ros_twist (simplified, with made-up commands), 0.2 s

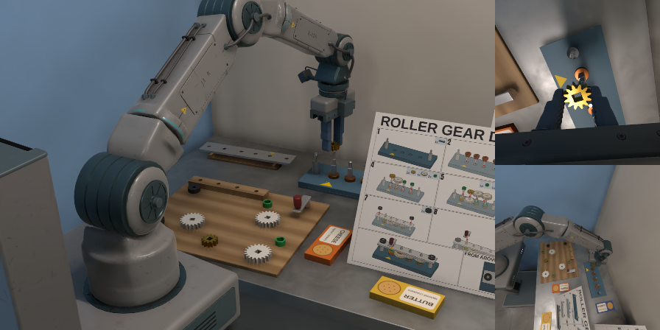R 713 3 111, -1 0 -100, 99 -12 -1, 33. Base. Camera -538 -693 765, 72 54 -44, 58 -81 -5

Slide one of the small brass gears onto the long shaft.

twist: {linear: {x: 0.019, y: -0.010, z: -0.015}, angular: {x: 0.01, y: -0.01, z: -0.05}}
gripper: {position: 0.022}
cmd_vel: {linear: {x: 0.000, y: 0.000}, angular: {z: 0.00}}
